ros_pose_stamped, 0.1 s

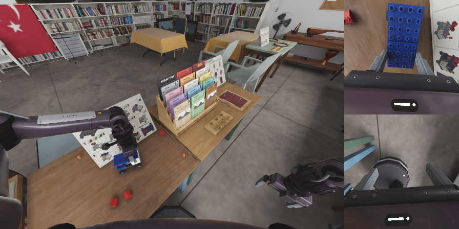R 235 -451 104, 0 0 -100, -63 -77 0, 110. L 422 227 106, -2 6 -100, 92 38 0, 63. Base. Head 0 46. Camera 132 -3 718, 70 0 -72, 0 -100 0
right_pose: {position: {x: 0.2354, y: -0.4515, z: 0.1037}, orientation: {x: -0.942, y: 0.337, z: 0.003, w: 0.002}}
right_gripper: {position: 0.1100}
left_pose: {position: {x: 0.4217, y: 0.2269, z: 0.1058}, orientation: {x: -0.556, y: -0.830, z: -0.021, w: 0.027}}
left_gripper: {position: 0.0627}
base: {forward: 0.0000, left: 0.0000, turn_left: 0.000}
head: {pan: -0.001, tilt: 0.798}

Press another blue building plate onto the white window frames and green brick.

right_pose: {position: {x: 0.2363, y: -0.4508, z: 0.1039}, orientation: {x: -0.942, y: 0.337, z: 0.003, w: 0.001}}
left_pose: {position: {x: 0.4205, y: 0.2279, z: 0.0945}, orientation: {x: -0.556, y: -0.830, z: -0.020, w: 0.030}}
left_gripper: {position: 0.0529}
base: {forward: 0.0000, left: -0.0001, turn_left: 0.000}
head: {pan: 0.001, tilt: 0.800}
